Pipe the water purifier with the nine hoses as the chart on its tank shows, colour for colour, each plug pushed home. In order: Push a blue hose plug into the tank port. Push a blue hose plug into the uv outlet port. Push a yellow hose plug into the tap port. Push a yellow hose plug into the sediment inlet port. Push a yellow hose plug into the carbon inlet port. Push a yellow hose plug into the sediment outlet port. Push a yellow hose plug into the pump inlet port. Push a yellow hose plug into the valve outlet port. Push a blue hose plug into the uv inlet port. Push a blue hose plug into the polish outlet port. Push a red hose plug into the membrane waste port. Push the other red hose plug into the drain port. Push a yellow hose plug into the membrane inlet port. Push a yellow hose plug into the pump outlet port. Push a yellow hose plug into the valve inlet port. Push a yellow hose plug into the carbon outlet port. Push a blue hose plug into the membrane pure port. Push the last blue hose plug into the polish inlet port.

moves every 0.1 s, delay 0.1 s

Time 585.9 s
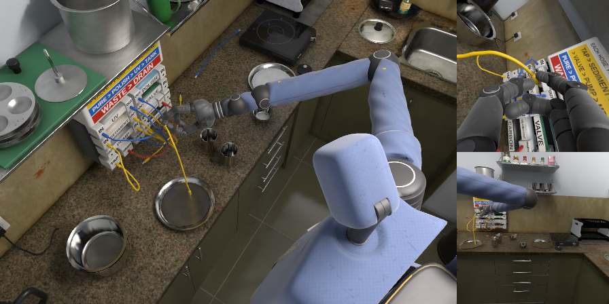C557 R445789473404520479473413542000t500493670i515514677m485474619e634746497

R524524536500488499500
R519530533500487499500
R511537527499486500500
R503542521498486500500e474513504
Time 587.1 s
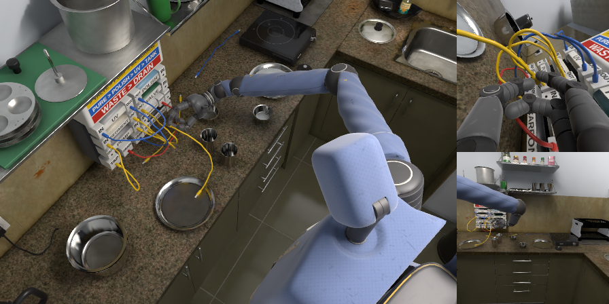C557 R434828501422513439460415533000t500493670i515514677m485474619e596763497

R469502501
R476503498
R484502497e481505496
R489500497e485503497
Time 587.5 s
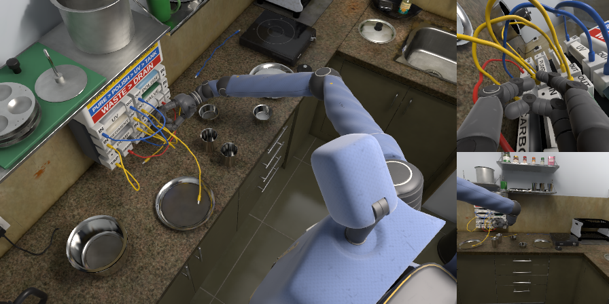C557 R423830501422514439460415533000t500493670i515514677m485474619e585766495

R495499498e491502498
hold
hold
hold
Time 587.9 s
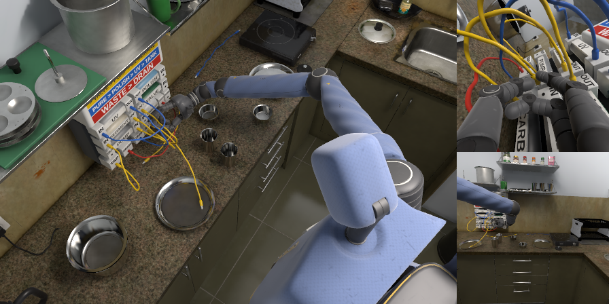C557 R422830501422514440460415533000t500493670i515514677m485474619e584765495

hold
hold
R500497498
hold
hold
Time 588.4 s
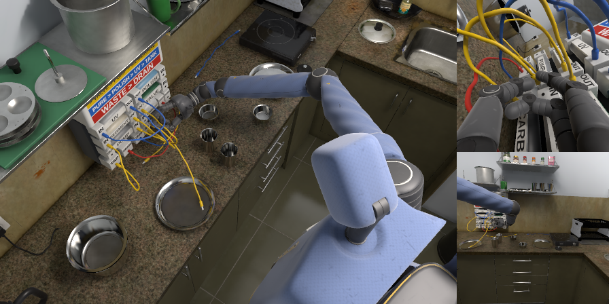C557 R422830501421514440460415533000t500493670i515514677m485474619e584765495

hold
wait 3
R499499500
R498499502502501499500
R496499505504501497500
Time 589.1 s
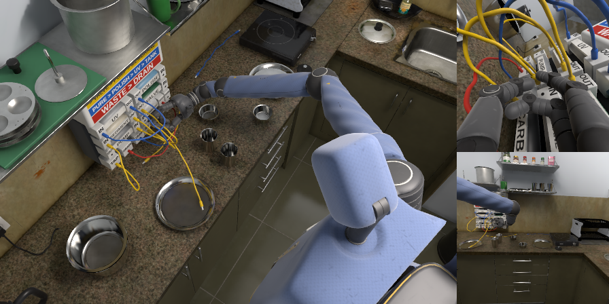C557 R422830501421515440459415532000t500493670i515514677m485474619e583765495

R495499507505502496500
R494500506504502497500
R495500504503501498500
R496498502
